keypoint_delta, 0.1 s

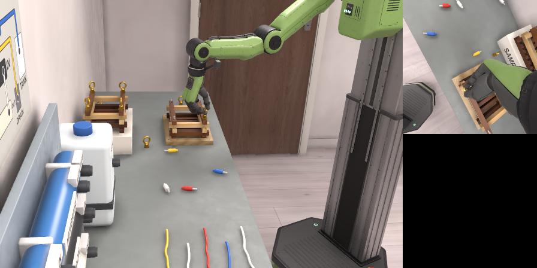R 42 656 1570, 47 81 35, -65 59 -47, 5, tips 15 37 125, 21 56 127, 2 58 128, -10 40 66. Base. Camera 784, 2 43 90, 100 -5 0

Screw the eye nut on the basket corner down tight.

R486503535526501431527495451t500519493i499490497m501491496r500500500 B500500500
